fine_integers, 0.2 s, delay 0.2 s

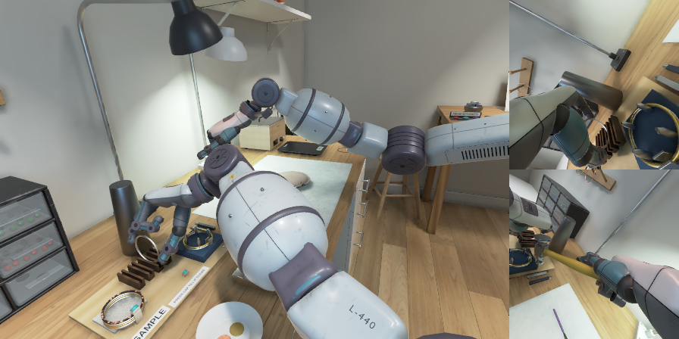R 1045 -92 138, 14 1 -99, 86 49 13, 0, tips 83 119 97, 33 54 71, 7 54 66. L 1037 239 66, 23 54 -81, -96 1 -26, 44, tips 22 -14 154, 22 -103 155, 9 -55 83. Base. Camera 601 559 426, 42 -82 -38, -90 -44 -6
104472,-9198,13772,15292,26045,1240,0,8257,11906,9738,3250,5383,7081,737,5400,6603,103675,23894,6600,-18512,17328,2870,4427,2166,-1443,15365,2157,-10316,15467,882,-5504,8329,0,0,0

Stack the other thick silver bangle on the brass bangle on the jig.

104398,-9192,13829,15319,26079,1281,0,8396,11776,9803,3291,5560,6963,700,5607,6610,100084,23762,12458,-18568,17388,2827,2929,2180,-1889,15356,2238,-9920,15472,883,-5506,8318,-6,-11,-1
